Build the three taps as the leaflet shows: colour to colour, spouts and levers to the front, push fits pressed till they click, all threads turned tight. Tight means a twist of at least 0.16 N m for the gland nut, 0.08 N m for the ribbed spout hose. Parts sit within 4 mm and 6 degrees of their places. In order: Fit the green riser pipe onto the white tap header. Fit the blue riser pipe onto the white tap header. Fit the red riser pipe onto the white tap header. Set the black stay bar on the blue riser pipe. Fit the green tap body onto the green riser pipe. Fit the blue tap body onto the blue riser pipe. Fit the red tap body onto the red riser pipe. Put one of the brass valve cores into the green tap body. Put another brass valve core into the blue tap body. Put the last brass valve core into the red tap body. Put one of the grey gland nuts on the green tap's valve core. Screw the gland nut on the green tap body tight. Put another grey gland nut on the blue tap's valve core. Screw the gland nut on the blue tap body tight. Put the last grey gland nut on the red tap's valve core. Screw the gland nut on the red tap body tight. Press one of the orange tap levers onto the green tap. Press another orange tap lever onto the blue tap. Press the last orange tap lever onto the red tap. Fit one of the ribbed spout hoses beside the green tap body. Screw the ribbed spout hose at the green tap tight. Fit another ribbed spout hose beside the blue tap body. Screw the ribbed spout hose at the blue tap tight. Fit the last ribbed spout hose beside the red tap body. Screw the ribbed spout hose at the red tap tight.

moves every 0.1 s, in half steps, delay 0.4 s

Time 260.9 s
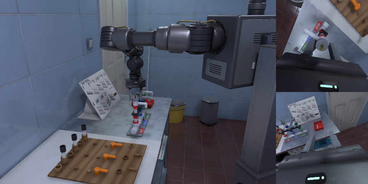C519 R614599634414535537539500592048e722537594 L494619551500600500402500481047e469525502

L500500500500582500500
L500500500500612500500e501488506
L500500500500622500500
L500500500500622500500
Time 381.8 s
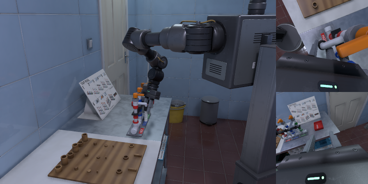C519 R614599634414534537539500592048e722537594 L510635547474593475430500571025e494530536

hold
hold
hold
hold
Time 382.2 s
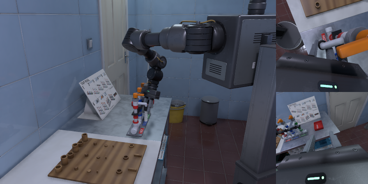C519 R614599634414535537539500592048e722537594 L510634547475593473427500568025e493530535

L500500500500498500500
hold
L500500500500498500500
hold
hold
hold
L500500498500498500531
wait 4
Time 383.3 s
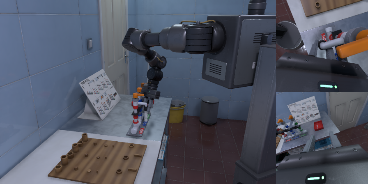C519 R614599634414535537539500592048e722537594 L510634547475593473426500568025e493531535

hold
L503496505
L508494510
L519488516e515486514
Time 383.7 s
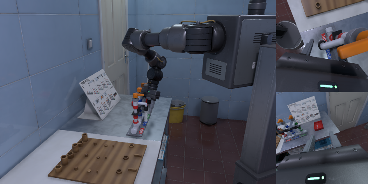C519 R614599634414535537539500592048e722537594 L510635547476593473426500567056e493531535

L532482521e531476527
L546472522e540466533
L561466519e546466534
L573462512e551460538
